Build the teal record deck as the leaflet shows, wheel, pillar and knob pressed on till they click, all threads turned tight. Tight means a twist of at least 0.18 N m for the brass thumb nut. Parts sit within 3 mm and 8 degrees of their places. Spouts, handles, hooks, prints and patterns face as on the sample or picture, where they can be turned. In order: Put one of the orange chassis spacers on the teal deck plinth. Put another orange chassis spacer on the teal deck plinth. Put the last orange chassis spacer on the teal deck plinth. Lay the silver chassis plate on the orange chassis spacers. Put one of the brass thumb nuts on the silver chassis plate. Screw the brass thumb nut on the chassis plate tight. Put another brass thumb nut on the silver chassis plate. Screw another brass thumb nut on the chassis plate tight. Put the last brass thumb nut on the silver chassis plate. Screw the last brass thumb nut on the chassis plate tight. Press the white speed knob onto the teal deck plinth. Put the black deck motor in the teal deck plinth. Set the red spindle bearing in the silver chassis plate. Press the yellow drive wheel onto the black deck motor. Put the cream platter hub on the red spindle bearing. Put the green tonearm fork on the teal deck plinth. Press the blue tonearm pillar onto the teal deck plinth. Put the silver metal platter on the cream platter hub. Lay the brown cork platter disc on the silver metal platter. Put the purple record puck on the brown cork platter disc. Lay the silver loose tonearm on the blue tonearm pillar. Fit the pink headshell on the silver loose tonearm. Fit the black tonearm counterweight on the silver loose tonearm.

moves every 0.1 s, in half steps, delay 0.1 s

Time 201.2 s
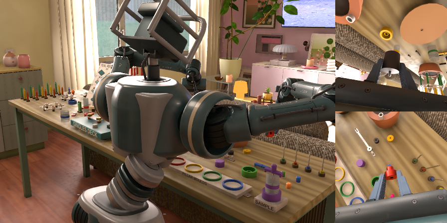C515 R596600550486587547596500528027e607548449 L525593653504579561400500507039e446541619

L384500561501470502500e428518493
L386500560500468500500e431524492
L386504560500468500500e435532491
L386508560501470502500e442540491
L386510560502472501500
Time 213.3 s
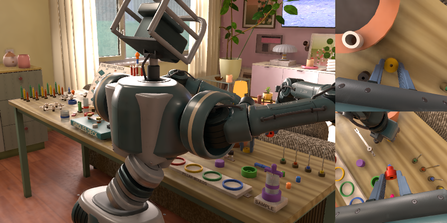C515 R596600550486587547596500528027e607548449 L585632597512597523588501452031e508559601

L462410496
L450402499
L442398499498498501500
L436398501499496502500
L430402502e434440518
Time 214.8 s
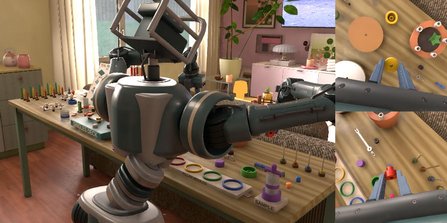C515 R596600550486587547596500528027e607548449 L526589626511597522589500455031e446541619

L483502528
hold
hold
hold
hold
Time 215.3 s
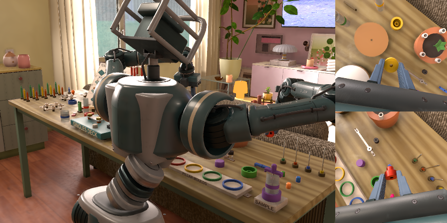C515 R596600550486587547596500528027e607548449 L524589629511597523590500456031e444543619

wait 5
B500502500
B499505500
L500500500 B498508500
B498510500
B498512500
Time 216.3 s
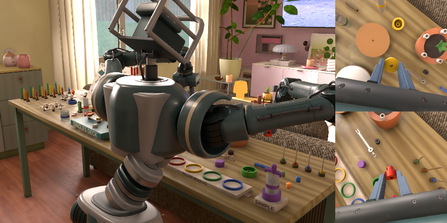C515 R593600552486587547596500528027e604548451 L522589631511597523590500456031e441542621

B498514500
B497517500
B497519500
B496521500
B496523500
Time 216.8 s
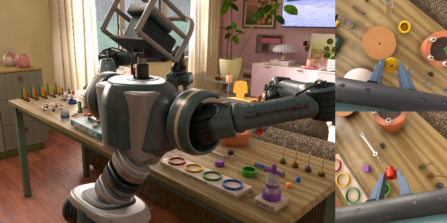C515 R585600558486587547596500528027e596548457 L514589637511597523590500456031e434542627

B496526500
B495527500
B495529500
B495530500
B494532500
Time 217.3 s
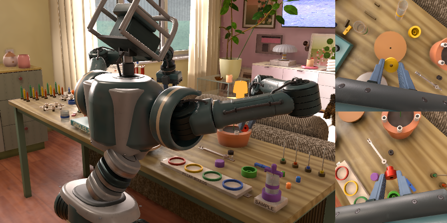C515 R573600567486587547596500528027e584548466 L501589646511597523590500456031e421542636

B494533500
B494535500
B494536500
B493537500
B493537500
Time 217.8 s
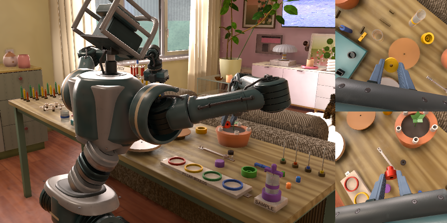C515 R557600579486587547596500528027e568548478 L485589658511597523590500456031e405542648

B493538500
B494538500
B494539500
B493539500
B493539500
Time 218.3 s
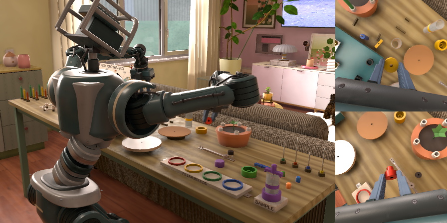C515 R539600592486587547596500528027e550548491 L468589671511597523590500456031e387542661

B493539500
B493539500
B493538501
B493538501
B494537500
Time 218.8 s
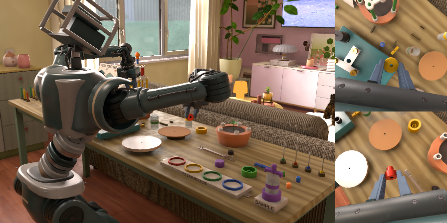C515 R522600605486587547596500528027e533548504 L450589684511597523590500456031e370542674

B494536499
B494535500
B494534500
B494532500
B494531500
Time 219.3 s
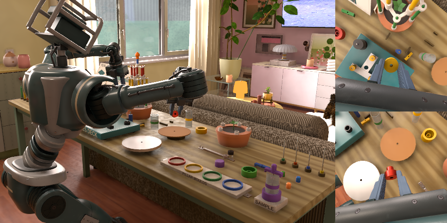C515 R506600617486587547596500528027e517548516 L434589696511597523590500456031e354542686

B495529500
B495527500
B496526500
B496524500
B496522500
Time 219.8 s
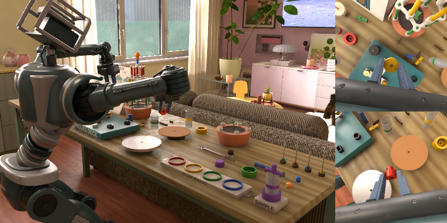C515 R494600626486587547596500528027e505548525 L422589705511597523590500456031e342542695

B496520500
B497517500
B498515500
B498513500
B498511500
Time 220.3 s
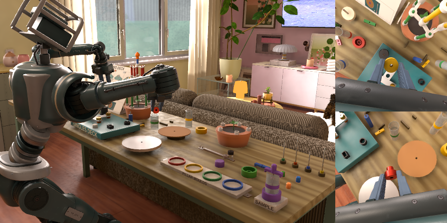C515 R486600632486587547596500528027e497548531 L415589711511597523590500456031e334542700

B498508500
B499505500
B500503500
hold
hold
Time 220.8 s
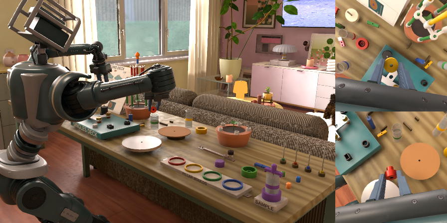C515 R484600634486587547596500528027e495548532 L412589712511597523590500456031e332542702

hold
R478504512495484497500
R453508525488466495500
R435512536481448491500
R426514541477434485500
R426514541478426479500
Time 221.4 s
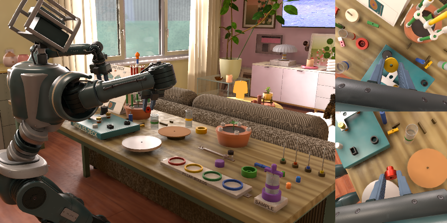C515 R473602640479592532583500556027e495545551 L412589712511597523590500456031e332542702

R432514539479424475500e471478622
R436512538482424474500e461480616
R442510539488422472500e455484603
R446510537494422469500
R446510539497422468500
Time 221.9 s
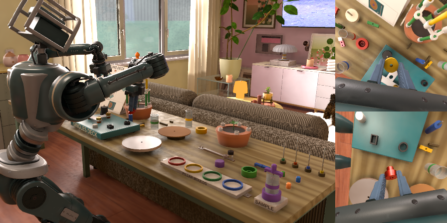C515 R455606651491600503523499597027e485541582 L412589712511597523590500456031e332542702

R447508543502422468500
R450508545506422469500
R448508545512422470500
R445508548517424472500e457486539
R441506551520424476500
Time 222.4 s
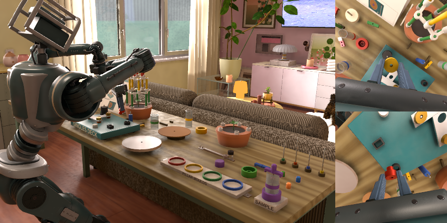C515 R440608663519597512450499587027e471538597 L412589712511597523590500456031e332542702

R437506552523422477500
R430508556526422481500
R427508559529424486500
R421512559529426492500
R422518554528430495500
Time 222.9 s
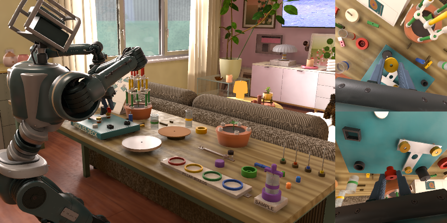C515 R421611679514586549404499529027e466541604 L412589712511597523590500456031e332542702

R441526541522448498500
R463532525515466502500
R485522512507482502500
hold
hold
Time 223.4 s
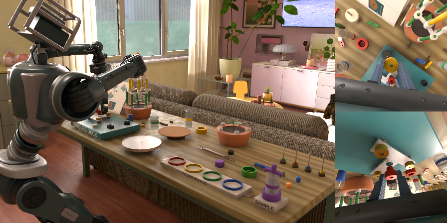C515 R409617687494578562400499492027e466547606 L412589712511597523590500456031e332542702

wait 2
R500500500
R501504502
R501508504
R501510504
R499510502
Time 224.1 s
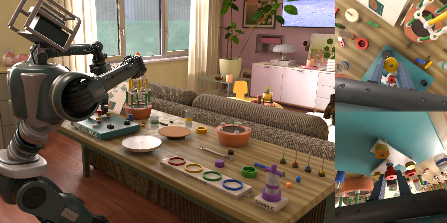C515 R410618688495578562400499493027e465548607 L412589712511597523590500456031e332542702

R498510501
R500510500
R500512500
R500500500
hold
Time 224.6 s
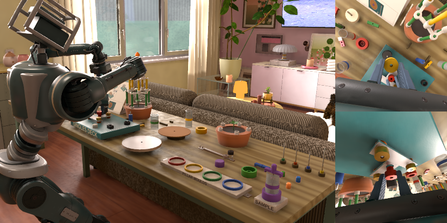C515 R410619688495578563400499493027e465549607 L412589712511597523590500456031e332542702

hold
hold
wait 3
R500498500
R500496500
R500498500500498500500
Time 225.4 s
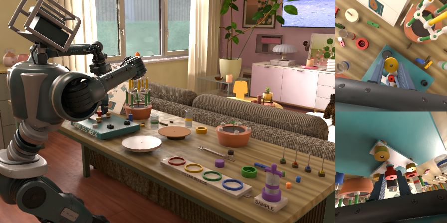C515 R410619688495578562400499493027e465548607 L412589712511597523590500456031e332542702

hold
R500506500
R500510500
R499512498
R500500500
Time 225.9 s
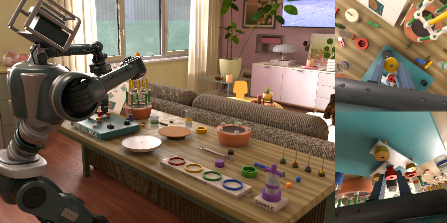C515 R410619688494578563400499492027e465549607 L412589712511597523590500456031e332542702

hold
hold
hold
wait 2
R499502498
R499502498499502498500
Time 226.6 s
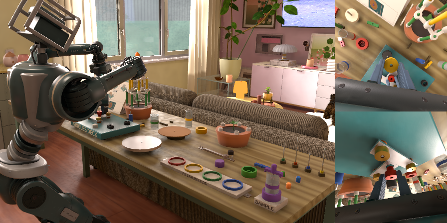C515 R410619688494578562400499492027e465549607 L412589712511597523590500456031e332542702

hold
R500502500
hold
R498502501
hold
R498502499
R499502498
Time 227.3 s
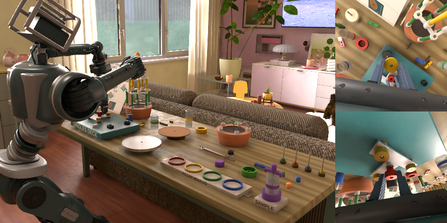C515 R409619688496578562400500493027e465549607 L412589712511597523590500456031e332542702

R499502498
hold
R501502498
hold
hold
R503500503
